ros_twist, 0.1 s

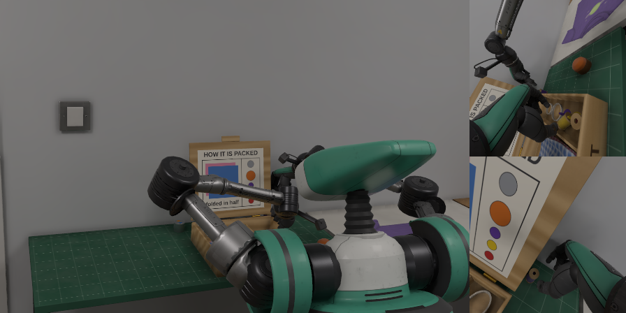R 759 -84 872, 6 22 -97, 98 15 9, 25, tips 15 19 125, 15 75 125, 6 44 74, -10 40 66, -21 39 59. L 535 -6 859, 42 13 -90, -70 68 -23, 21, tips 15 -21 124, 15 -72 125, 6 -43 74, -9 -40 66, -21 -39 60. Base. Camera -776 644 1502, 90 -34 -28, -33 -94 8

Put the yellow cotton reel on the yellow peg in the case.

right_twist: {linear: {x: 0.000, y: 0.000, z: 0.000}, angular: {x: 0.00, y: 0.00, z: 0.00}}
right_gripper: {position: 0.025}
right_thumb: {thumb_x: 0.000, thumb_y: 0.000, thumb_z: 0.000}
right_index: {index_x: 0.000, index_y: 0.000, index_z: 0.000}
right_middle: {middle_x: 0.000, middle_y: 0.000, middle_z: 0.000}
right_ring: {ring_x: 0.000, ring_y: 0.000, ring_z: 0.000}
right_little: {little_x: 0.000, little_y: 0.000, little_z: 0.000}
left_twist: {linear: {x: -0.004, y: -0.006, z: -0.073}, angular: {x: 0.00, y: 0.00, z: -0.05}}
left_gripper: {position: 0.022}
left_thumb: {thumb_x: 0.000, thumb_y: 0.000, thumb_z: 0.000}
left_index: {index_x: 0.000, index_y: 0.000, index_z: 0.000}
left_middle: {middle_x: 0.000, middle_y: 0.000, middle_z: 0.000}
left_ring: {ring_x: 0.000, ring_y: 0.000, ring_z: 0.000}
left_little: {little_x: 0.000, little_y: 0.000, little_z: 0.000}
cmd_vel: {linear: {x: 0.000, y: 0.000}, angular: {z: 0.00}}
